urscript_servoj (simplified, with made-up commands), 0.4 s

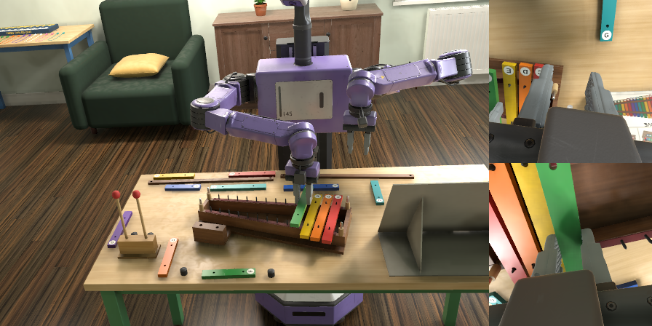R joints 95 19 84 89 -53 -103 115, 497 -12 102, 0 0 -100, -22 -97 0, 25. L joints 125 56 73 129 -33 -106 -90, 370 165 202, 0 0 -100, 22 97 0, 38. Torso joints 656. Base. Camera 1738 -13 913, -87 -12 -48, -9 99 -8
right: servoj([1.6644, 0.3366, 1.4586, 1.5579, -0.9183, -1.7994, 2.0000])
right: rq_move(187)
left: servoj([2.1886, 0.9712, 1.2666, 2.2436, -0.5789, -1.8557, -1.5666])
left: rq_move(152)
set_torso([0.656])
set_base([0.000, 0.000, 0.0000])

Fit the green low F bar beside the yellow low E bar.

right: servoj([1.6371, 0.3412, 1.4480, 1.5520, -0.9506, -1.7669, 1.9753])
right: rq_move(214)
set_base([0.000, 0.000, -0.0002])
